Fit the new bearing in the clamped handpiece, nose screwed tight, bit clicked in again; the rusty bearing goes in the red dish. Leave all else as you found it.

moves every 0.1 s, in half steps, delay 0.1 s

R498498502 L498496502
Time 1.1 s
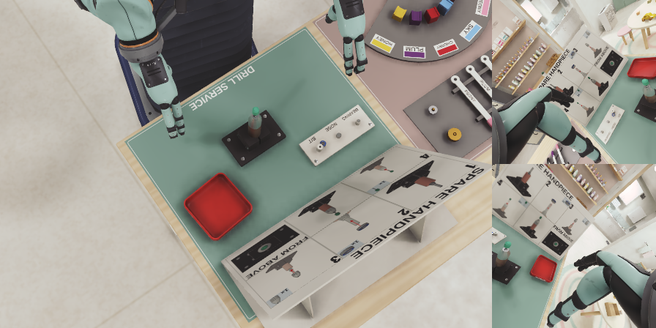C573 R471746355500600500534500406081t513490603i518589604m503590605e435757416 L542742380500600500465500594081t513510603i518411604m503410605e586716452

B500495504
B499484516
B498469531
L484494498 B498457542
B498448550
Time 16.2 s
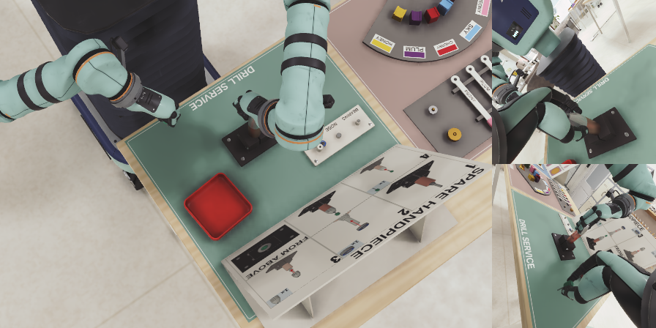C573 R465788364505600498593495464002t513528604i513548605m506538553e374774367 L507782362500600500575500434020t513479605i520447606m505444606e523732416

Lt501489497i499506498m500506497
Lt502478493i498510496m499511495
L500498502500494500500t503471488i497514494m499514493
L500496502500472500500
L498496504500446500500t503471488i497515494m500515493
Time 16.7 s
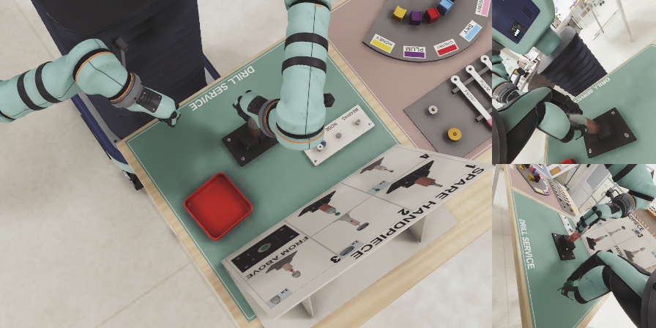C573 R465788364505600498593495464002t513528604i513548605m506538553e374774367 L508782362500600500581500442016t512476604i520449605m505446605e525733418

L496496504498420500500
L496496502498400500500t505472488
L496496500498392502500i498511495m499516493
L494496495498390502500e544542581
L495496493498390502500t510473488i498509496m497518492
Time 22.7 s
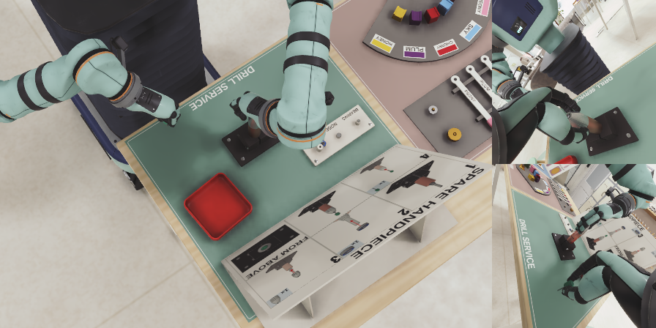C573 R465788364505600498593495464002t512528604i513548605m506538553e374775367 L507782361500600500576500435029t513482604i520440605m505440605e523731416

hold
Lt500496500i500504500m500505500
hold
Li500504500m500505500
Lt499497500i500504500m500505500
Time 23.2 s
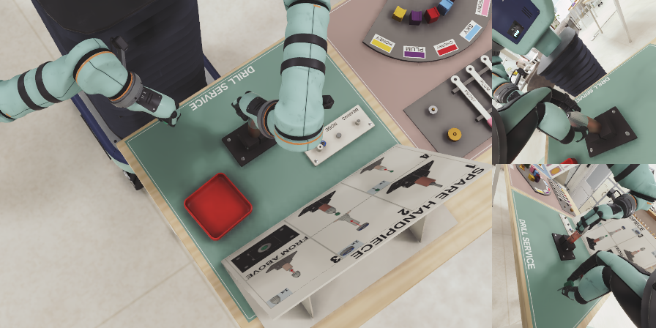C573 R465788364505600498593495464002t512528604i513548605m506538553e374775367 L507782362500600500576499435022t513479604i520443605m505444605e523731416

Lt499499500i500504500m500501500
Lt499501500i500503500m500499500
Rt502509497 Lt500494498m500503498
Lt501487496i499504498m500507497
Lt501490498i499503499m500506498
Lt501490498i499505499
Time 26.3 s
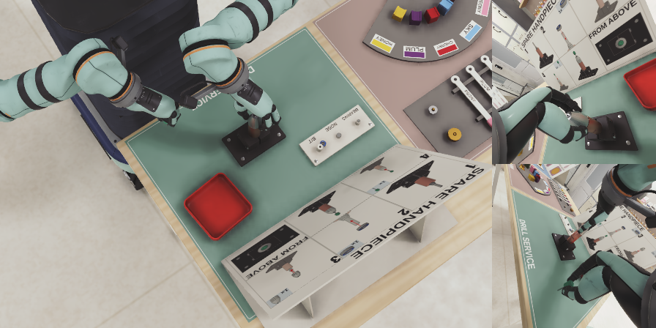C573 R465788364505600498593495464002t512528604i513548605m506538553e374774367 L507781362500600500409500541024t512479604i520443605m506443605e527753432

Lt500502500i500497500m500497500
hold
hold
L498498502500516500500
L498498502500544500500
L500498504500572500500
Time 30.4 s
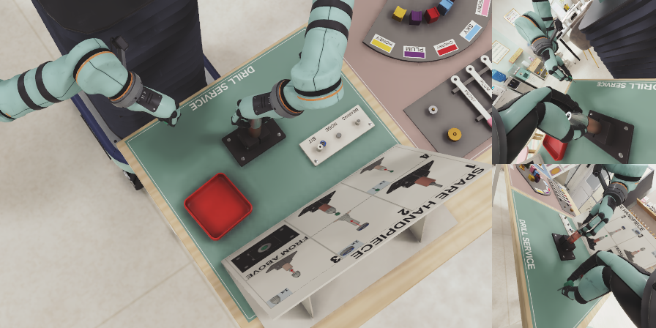C573 R466788364505600498593495464002t512528604i513548605m506538553e374774367 L507781362502600501595498531017t512477604i521447605m505446605e543739439

L500498502498392502500
L500498504498392502500e520502542
L500498504498392500500
L498498502498392500500
L498498502498390500500
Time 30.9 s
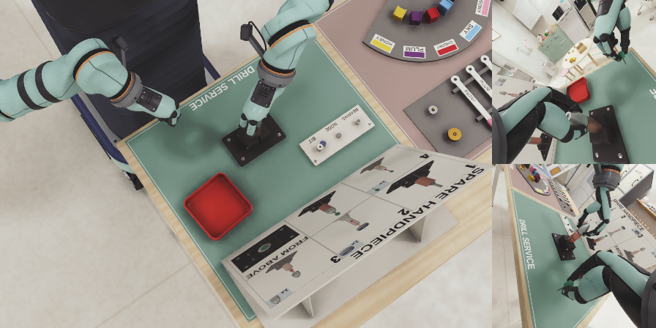C573 R466788364505600498593495464002t512528604i513548605m506538553e374774367 L507781362501600501522499597017t512476604i521447605m505446606e547740448

L500498502498390500500
L500498502500388498500
L500496502500390498500
L498496502498400498500
L498496502500416496500
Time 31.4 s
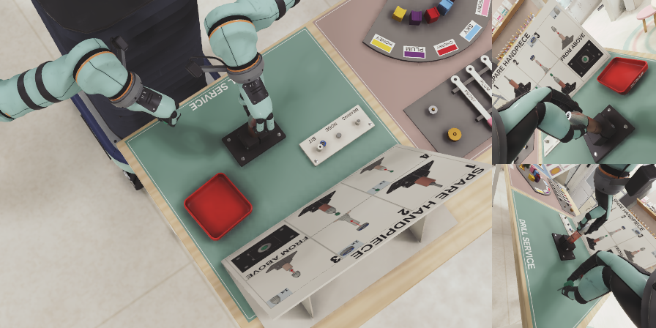C573 R465788364505600498593495464002t512528604i513548605m506538553e374774367 L507781362499600500427499569017t512476604i521447605m505446606e535747435

L498496502500444496500
L500496502500476496500
hold
hold
Lt503484495
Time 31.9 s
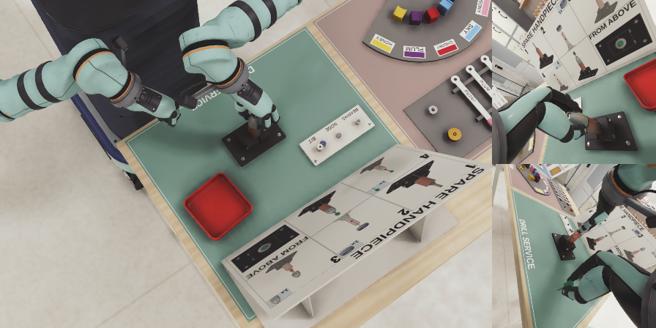C573 R465788364505600498593495464002t512528604i513548605m506538553e374774367 L507781362500600500409501541017t512476604i521447605m505446606e530747430

Lt501492498i499504499m500505498
Lt499500500i500499500m500499500
Lt500501500
Lt500501500i500498500m500498500
Lt500502500i500498500m500498500
Lt500503500i500497500m500497500
Lt500504500i500496500m500495500
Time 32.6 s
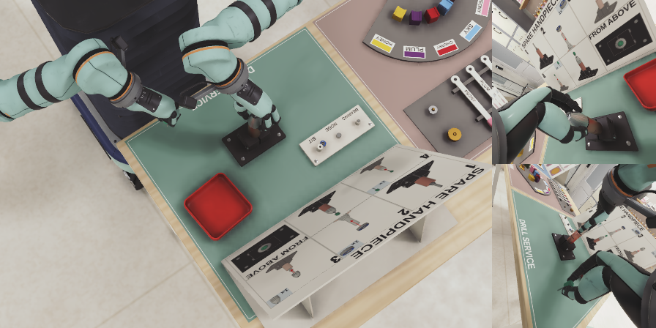C573 R465788364505600498593495464002t512528604i513548605m506538553e374774367 L507781361501600500409501541024t512480604i521443605m505443606e530747430

Lt501502500i499496500m500497500
hold
Li499499500m500500499
L498496504500516500500
L498498504500542500500
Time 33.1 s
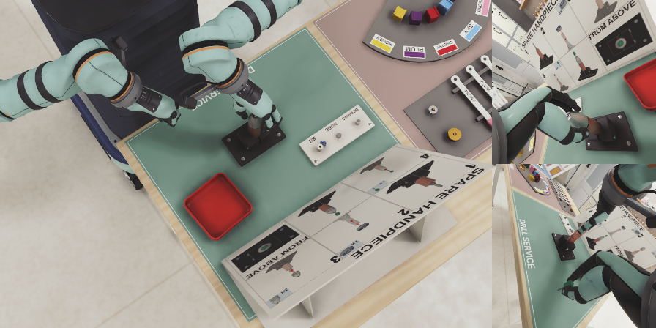C573 R465788364505600498593495464002t512528604i513548605m506538553e374774367 L507781362501600500411501545029t512482604i520440605m505440605e531748431

L500498502500570502500
L502496502500594502500
L502496504500606500500
L500496502500610500500
L500496502500610502500
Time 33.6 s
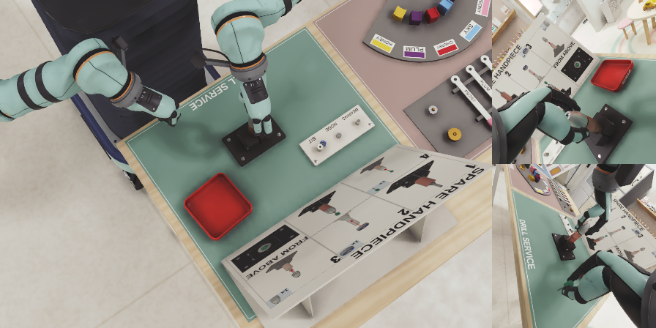C573 R466788364505600498593495464002t512528604i513548605m506538553e374774367 L507781362501600501477499597029t512482604i520440605m505440605e544743445

L500496502500610502500
L500496500500610502500
L502494500500610504500
L500494500500608504500
L498494500500608502500e471504447
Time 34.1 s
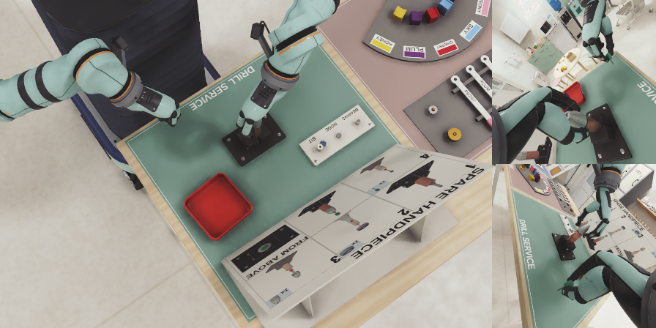C573 R466788364505600498593495464002t512528604i513548605m506538553e374774367 L507781362501600500572499570029t512482604i520440605m505440605e547737445

L498496500500610502500
L498496500502610502500
L498494500502610500500
L496494502502610500500
L496494504500600500500
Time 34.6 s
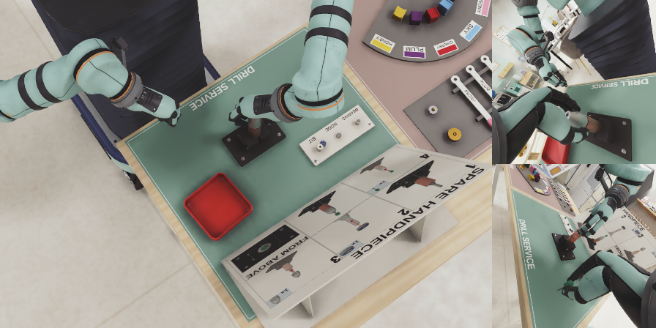C573 R466788364505600498593495464002t512528604i513548605m506538553e374775367 L507781362500600500596500473029t512482604i520440605m505440605e533734425

Rt501509497i501493497 L498494502500586498500
L500496502500558498500
L500496504500526498500
hold
Lt500499500
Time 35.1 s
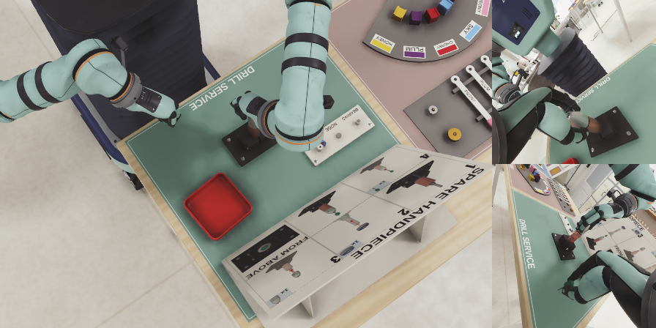C573 R465788364505600498593495464002t513529604i513549605m506538553e374775367 L507781361500600499575500434029t512482604i520440605m505440605e524730416

Lt500495500i500505500m500504500
hold
Lt500495500i500505500m500504500
Lt500496500i500505500m500504500
Lt500501500i500505500m500504500
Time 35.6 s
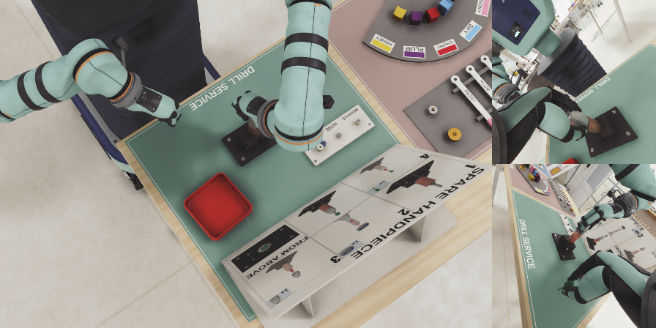C573 R465788364505600498593495464002t513529604i513549605m506538553e374775367 L507781362500600500575500434020t513478605i520445606m505445605e523730416

Lt500499500i500501500m500499500
Lt501492498i499503499m500502499
L500498502t501484496i499506498m500505498
Lt502481494i499509497m500508497
hold
L498496504500482500500t501482494i498510497m499508497
L498496504500456500500
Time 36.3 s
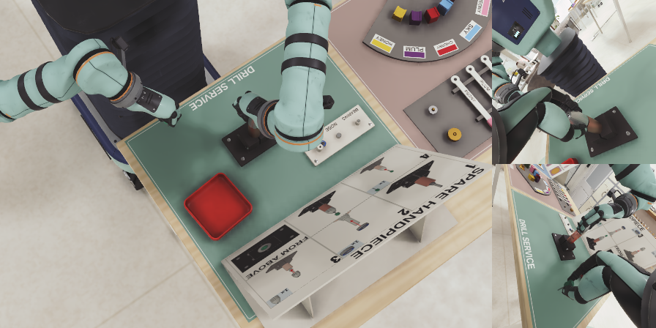C573 R465788364505600498593495464002t513529604i513549605m506538553e374775367 L507781361500600500577500436017t513476604i521446605m506446605e525730417

L500498504500430500500
L498498504500406500500
L498496504498394500500
L500496502498392502500
L500498502498392502500
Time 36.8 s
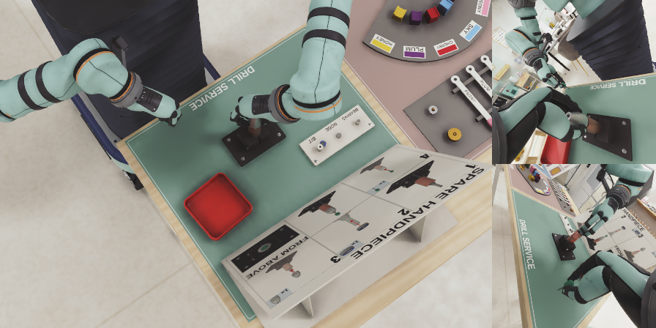C573 R466788364505600498593495464002t513529604i513549605m506538553e374775367 L507781362502600500599498510017t512476604i520447605m504447605e541737435

L498498502498390502500
L500498502498392502500
L500498502498392502500
L498498502498392500500
L498498502500392500500
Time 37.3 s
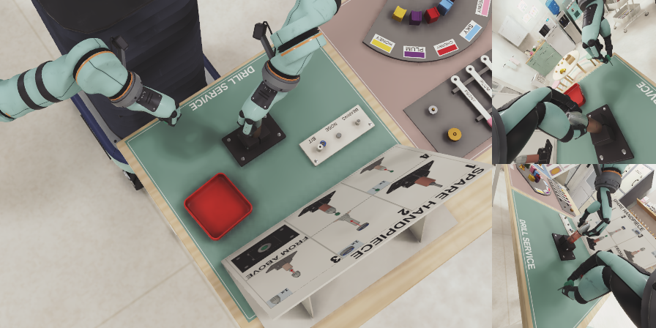C573 R465788364505600498593495464002t513529604i513549605m506538553e374775367 L507781362501600501541499591017t511476604i520447605m504446605e549737448

L500498502500390500500
L500498502498390498500t505483495
L500498502498390498500
L500496502500390498500
L500496502500400496500
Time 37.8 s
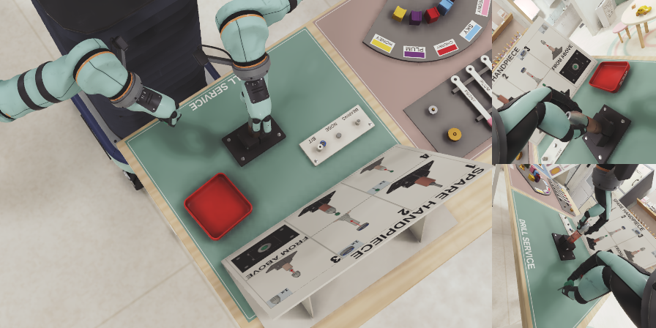C573 R465788364505600498593495464002t513529604i513549605m506538553e374775367 L507781362499600500442499582017t513475604i520446606m504446605e540742437

L500496500500416496500t502484495
L500496500500444496500t501492498i499505499m500503499
L500496502500476496500t500499500i500499500m500499500
Lt500501500m500499500
Lt501501500i500498500m500498500
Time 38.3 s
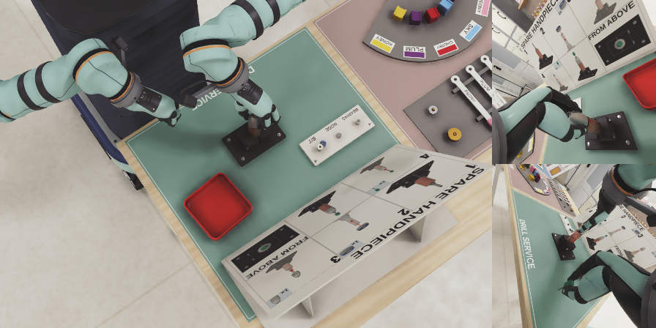C573 R465788364505600498593495464002t513529604i513549605m506538553e374775367 L507781362500600500409500541019t512477605i520445606m504445605e533742429

Lt501502500i500498500m500498500
Lt501503500i500496500m500497500
Lt500504500i500496500m500497500
Lt500503500m501497500
hold
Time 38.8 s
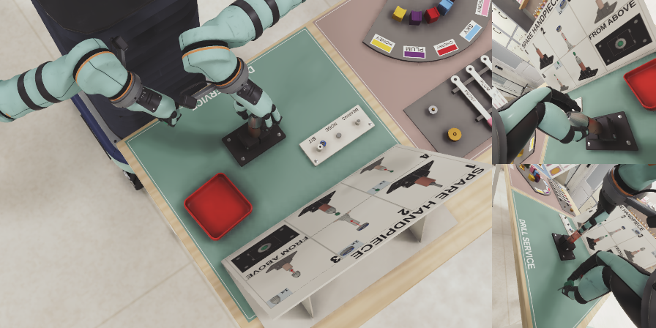C573 R465788364505600498593495464002t513529604i513549605m506538553e374775367 L507781362501600500409501541028t513481605i520440606m505441605e533742429

hold
L500498502500516500500
L498498502500542500500
L500498504500570502500
L502498504500594502500
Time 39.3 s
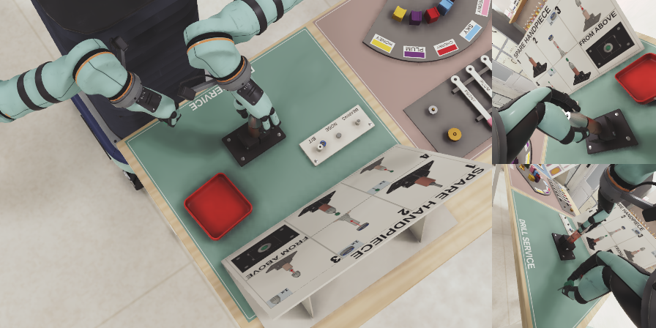C573 R465788364505600498593495464002t513529604i513549605m506538553e374775367 L507781361500600500425500566029t513482605i520440606m505440605e537744435

L502496504500606500500
L500496502500610500500
L500498502500610502500
L500496502500610502500
L500496502500608502500
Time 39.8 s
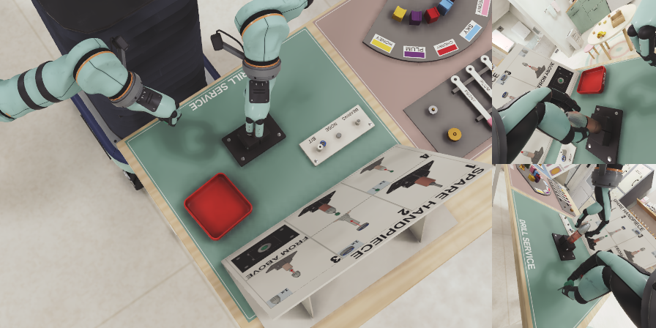C573 R466788364505600498593495464002t513529604i513549605m506538553e374775367 L507781362502600501519499598029t513482605i520440606m505440605e548738448

L502496500500608504500
L502494500500608504500
L498494500500608502500
L496496500502610502500
L498494500502610502500
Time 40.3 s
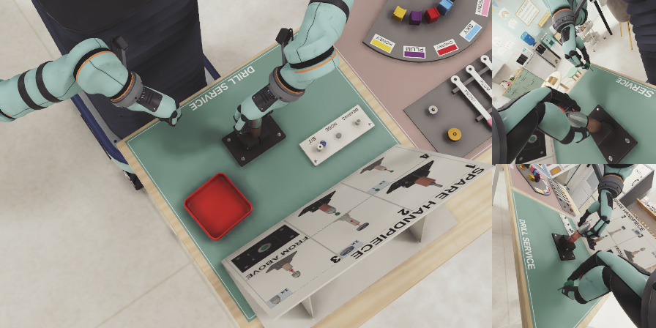C573 R466788364505600498593495464002t513529604i513549605m506538553e374775367 L507781362501600500594499534029t513482605i520440606m505440605e544736438

L498496502502610500500
L496496504502610500500
L496494504502600500500
L498494502502584498500
L498494502500556498500
